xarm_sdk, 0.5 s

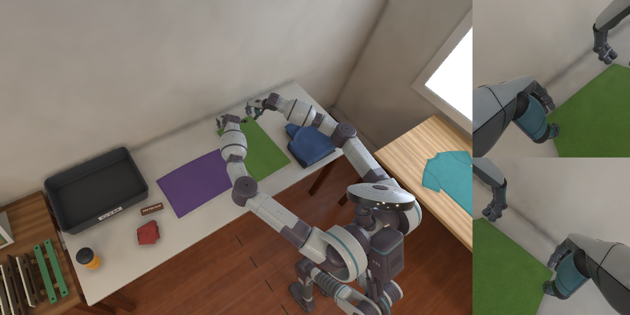R 1076 -87 48, 3 0 -100, 99 14 3, 34, tips 22 31 153, 30 85 154, 5 85 155. L 1073 142 50, 3 0 -100, -99 14 -3, 34, tips 22 -30 153, 30 -86 155, 6 -85 154. Base. Camera 116 837 1546, 41 -36 -84, -56 -83 8
right.set_servo_cartesian([1075.8, -86.8, 48.1, 178.3, 0.3, 97.8])
right.set_gripper_position(241)
right.move_thumb(21.7, 30.9, 153.5)
right.move_index(29.9, 84.9, 154.4)
right.move_middle(5.4, 85.4, 154.8)
left.set_servo_cartesian([1072.6, 142.2, 50.1, -178.1, 0.5, -98.1])
left.set_gripper_position(246)
left.move_thumb(21.6, -30.5, 152.7)
left.move_index(30.0, -85.6, 155.0)
left.move_middle(5.7, -85.1, 154.5)
base.move(0.0, 0.0, 0.0)

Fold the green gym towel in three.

right.set_servo_cartesian([1075.0, -83.6, 28.6, 178.3, 0.3, 97.9])
right.set_gripper_position(242)
right.move_thumb(21.5, 31.0, 153.5)
right.move_middle(5.5, 86.2, 154.5)
left.set_servo_cartesian([1075.3, 143.7, 29.9, -178.6, 0.3, -98.1])
left.move_thumb(21.7, -30.5, 152.8)
left.move_index(29.9, -86.0, 154.9)
base.move(0.0, 0.1, 0.0)
